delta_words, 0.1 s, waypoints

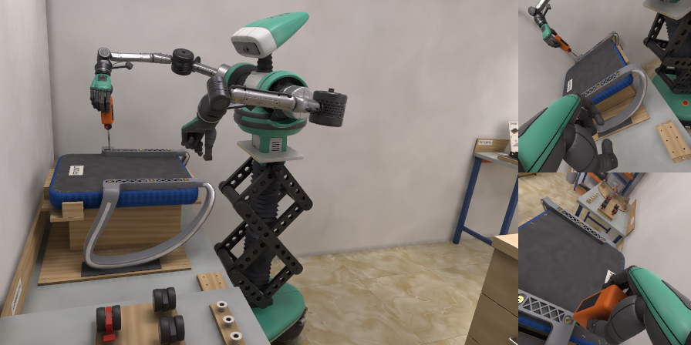R -592 293 1613, 1 100 3, 26 3 -97, 35, tips 21 18 124, 21 69 126, 3 67 125, -13 59 121, -27 63 110. L -126 302 1044, -1 100 0, 50 1 -86, 13, tips 17 -27 106, 17 -66 107, 6 -43 74, -10 -41 65, -21 -39 59. Base. Camera 739, 3 30 95, 99 -10 0

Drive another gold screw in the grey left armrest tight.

R right 17 up 19 away 7 cw 1 close 16t495533490i499477492m501491497r501498500l500500500 L right 0 tipaway 0 open 1t500500500i500500500m500500500l500500499 B500500500
